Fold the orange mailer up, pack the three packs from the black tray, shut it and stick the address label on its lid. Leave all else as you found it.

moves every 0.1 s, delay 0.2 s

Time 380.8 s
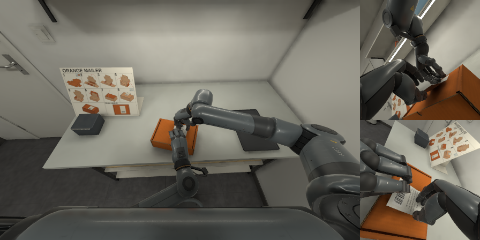C552 R502635340515599492413517546024t516526624i525567625m506567625r486567621e595582290 L494630322476559577508580440024t516473624i525433625m506433625r486433621e427625232 E500552

R496495481
R498502492
R499508498
R500511500
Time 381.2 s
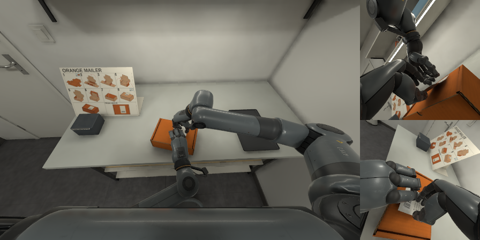C552 R501631333515599492413517546024t516526624i525567625m506567625r486567621e597580290 L494630322476559577508580441024t517473624i525433625m506433625r486433621e427625232 E500552

R500514500
R500516499
R500511499
Rm500502501 Lt499499499
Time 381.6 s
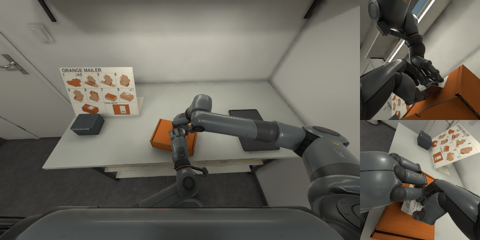C552 R500636333515599492413516546023t516526624i525565624m506566624r486567621e596583288 L494630322476559577508580440024t517474624i525433625m506433625r486433621e427625232 E500552

Ri500504501
Ri500505501m500503501
Ri501506502m500504502
Ri501507502m500505502 L500499498t499498500
L499498496
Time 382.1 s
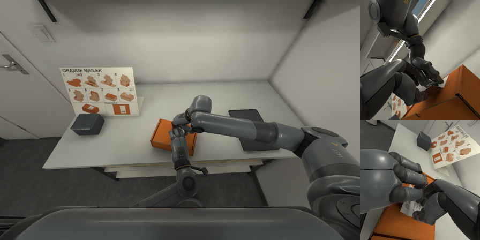C552 R500636333514599493413515546021t516526624i525564623m506565624r486567621e596583288 L494630323476559577508580441025t517474623i525433625m506433625r486433621e427625232 E500552

Ri501508502m500505502 L499497495
Rm500506502 L499497494t498496499
Ri501509502 L499496493t498496499
Ri501509502m500506502 L498498495t500499500
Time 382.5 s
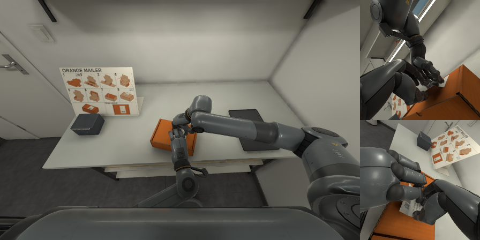C552 R500636333514599493413515546021t516526624i525564624m506565624r486567621e596583288 L494630321476559577508580440026t518475624i525433625m506433625r486433621e426625231 E500552

R502510499i501509502m500506502 L498500497t501501501
Ri501510502 L499500497
Lt501501500
Rm500506503
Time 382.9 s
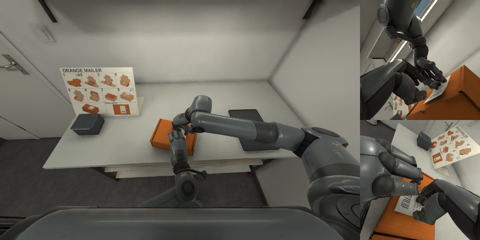C552 R500636333514599494413515547023t516526624i525565624m506566624r486567621e596583289 L493629319476559577507580441023t516472623i525433625m506433625r486433621e425625230 E500552

Ri501511503m500506503
Rm500507503
hold
Ri501512502
L499501503
Ri501513502
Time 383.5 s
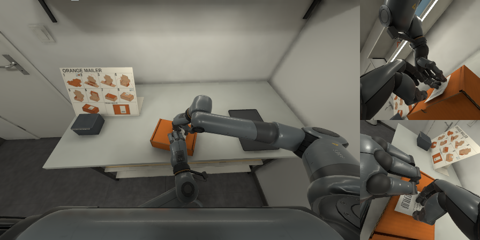C552 R500636334514599494413515547023t516527624i525565625m506567625r486567621e596583289 L493629318476559577507580441024t517473624i525433625m506433625r486433621e425625230 E500552

L499501503
hold
Ri501514502m500507502
hold
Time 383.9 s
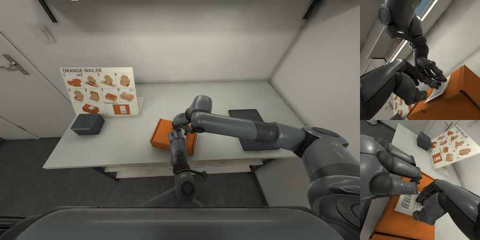C552 R500636334514599494413515547023t516527624i525565625m506567625r486567621e596583289 L493629319476559577507580441024t517473624i525433625m506433625r486433621e425625230 E500552

R501508499 L490496500
R501502499498501498500i501515502 L471486497
R500497499 L456479497
R499493499499501499500i501511501 L450479499
R499490498i500504500m500498500 L448482502e455476491
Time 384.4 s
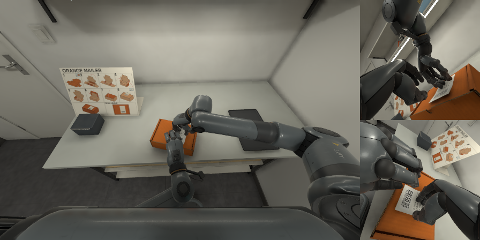C552 R500636333514599493413516547026t516527624i526569625m506570625r486567621e596583288 L487626318476559577507580440024t517473624i525433625m506433625r486433621e420623228 E500552

R499488495i499492499m500495499 L449484506e456471493
R498491487i499488498m500494498 L450485508e458468493
R495496478 L449487509e460464493
R493501475 L447489509e461459493
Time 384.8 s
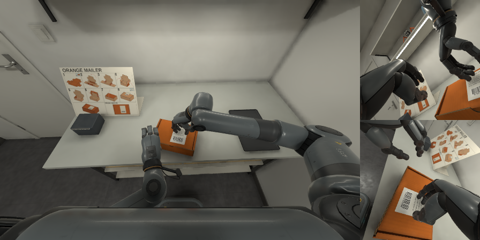C552 R500632331515599492414517548031t516526624i526578626m506571626r486567621e597581288 L466618318477560577507580440024t517473624i525433625m506433625r486433621e401613223 E500552

R495504480i500498500 L447490510e464455493
R497508488 L458492509e474462496
R499510495 L480496505e489481499
R500512498 L496500501
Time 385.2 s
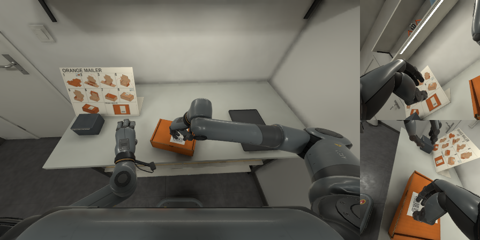C552 R498631322515599492414517548025t516526624i525568625m506567625r486567621e598583287 L443612323477560577507580440024t517473624i525433625m506433625r486433621e383595220 E500552

R501514499
R501513500
R501508500
hold
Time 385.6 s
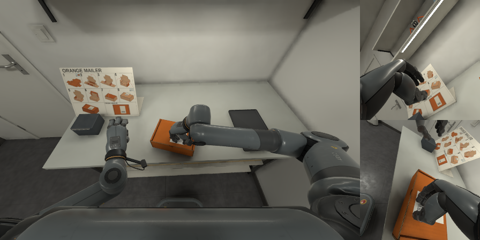C552 R497636320515599492414517548024t516527624i525567625m506567625r486567621e597586285 L438612324477560577507580440024t517473624i525433625m506433625r486433621e380590219 E500552

Ri500503501m500502501
Ri500504501
Rm500503501
Ri500505502
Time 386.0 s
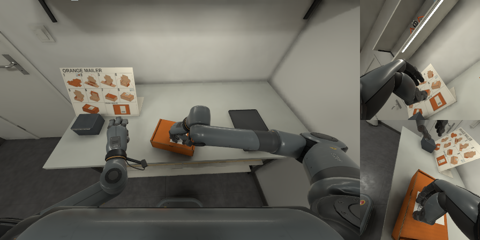C552 R497637321514599493413516548022t516527624i525564624m506565624r486567621e598586286 L438612324476560577508580440024t517473624i525433625m506433625r486433621e380590220 E500552

Rm500503502 L500500500
Ri500506502m500504502
hold
Ri501507501 L501500501
hold
R502506500i501508502 L500500501
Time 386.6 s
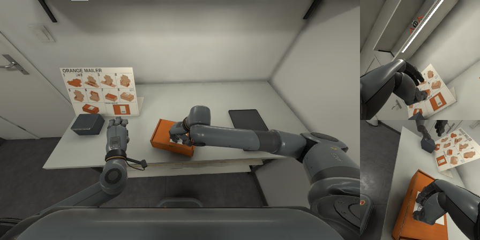C552 R497637321514599493413515548022t516527624i525565624m506566624r486567621e598586286 L438612324476559577507580440024t517473624i525433625m506433625r486433621e380590220 E500552

R502497500i501508502m500504502
R502485501t500499500i501509502m500505502r500501500
R503473502500500501500m500502500
R506467502502499504500i500498499m500499499
